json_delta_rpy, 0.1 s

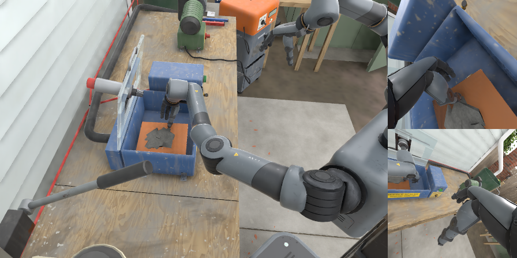R 504 -120 1251, 0 0 -100, 100 0 0, 96, tips 17 -13 122, 29 106 123, 6 107 125, -18 107 121. L 754 175 905, -9 36 -93, -79 54 28, 44, tips 17 -17 123, 26 -77 124, 6 -77 124, -15 -77 121. Camera 13 688 1843, 50 -45 -74, -64 -77 2

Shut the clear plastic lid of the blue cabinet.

{"left": {"position": {"x": 0.2, "y": 0.3, "z": 0.5}, "rotation": {"roll": -1.1, "pitch": -1.2, "yaw": -0.1}}}
